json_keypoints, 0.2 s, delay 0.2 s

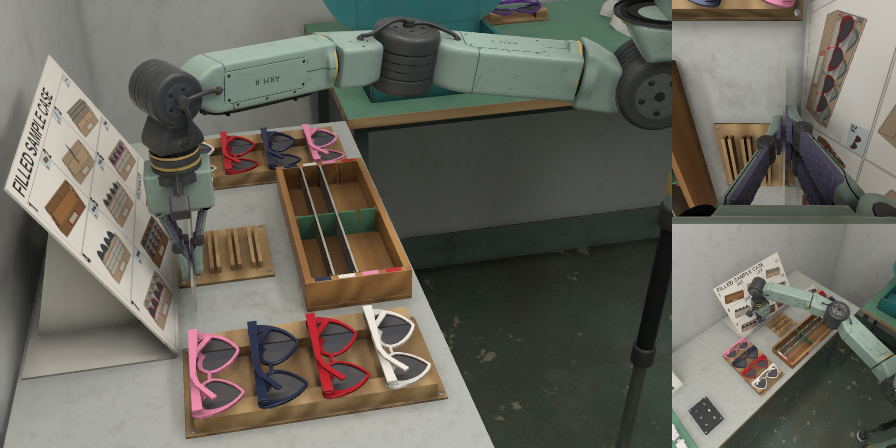R 868 244 59, 0 0 -100, 97 24 0, 2. Base. Camera 582 1171 693, 8 -85 -52, -100 -7 -3
{"arm": {"points": [868.5, 243.7, 178.9, 857.8, 241.0, 58.9, 879.0, 246.3, 58.9]}, "base": [0.0, 0.0, 0.000]}

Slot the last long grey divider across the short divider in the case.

{"arm": {"points": [827.7, 234.3, 225.2, 818.3, 230.2, 105.2, 837.7, 235.1, 105.2]}, "base": [-0.2, 0.2, 0.000]}
